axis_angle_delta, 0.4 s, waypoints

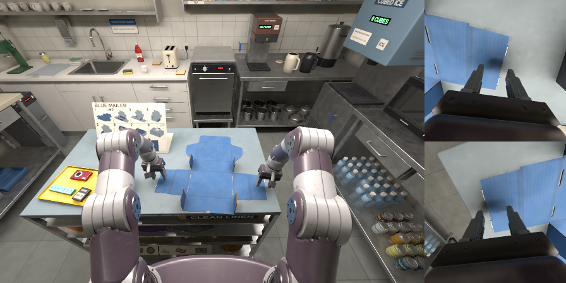R 492 -258 914, 1 9 -100, 9 99 9, 50. L 536 274 914, 0 -8 -100, 7 99 -8, 50. Base. Head 0 43. Camera 28 0 1649, 72 0 -69, 0 -100 0

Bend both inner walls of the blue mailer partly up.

right position: -0.1 0.0 -1.9; rotation: -0.57 -0.79 -0.23 0.3
left position: -0.1 0.0 -1.9; rotation: 0.56 -0.79 0.25 0.3
base: 0.0 0.0 0.0
